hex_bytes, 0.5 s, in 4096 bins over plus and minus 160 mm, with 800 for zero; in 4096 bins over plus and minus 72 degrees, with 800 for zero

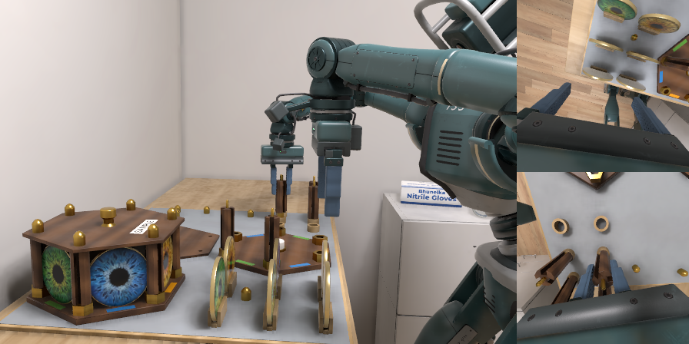R 65 273 1339, 0 100 0, -100 0 -7, 27. L 108 167 754, 0 100 0, 4 0 100, 110. Base. Camera 373, 0 17 99, 100 -1 0

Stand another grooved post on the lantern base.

C7F75D6D88037F8760FFF800800800800800800000800800800
